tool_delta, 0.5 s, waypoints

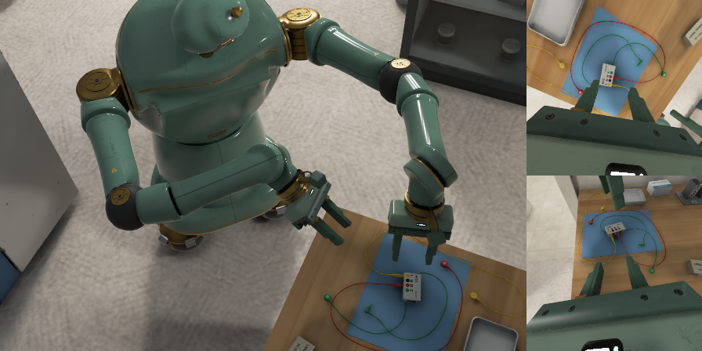R 84 1154 645, 68 61 -41, -38 -19 -90, 40. L 216 1126 570, -6 96 -27, -99 -2 15, 52. Camera 1250, -5 82 56, 100 6 0

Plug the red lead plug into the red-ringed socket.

done
